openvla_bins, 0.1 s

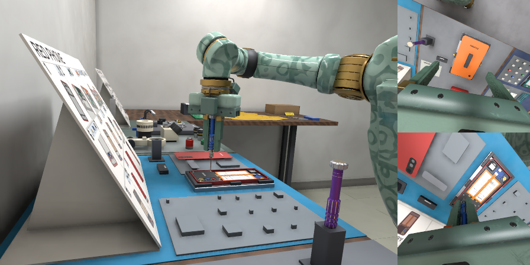R 31 31 652, -5 98 18, 92 11 -37, 13. L 232 -29 147, -4 98 18, 40 18 -90, 110. Base. Camera 221, 5 -98 -18

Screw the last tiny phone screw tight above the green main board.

128 128 128 128 128 128 1 128 128 128 128 128 128 255 128 128 128
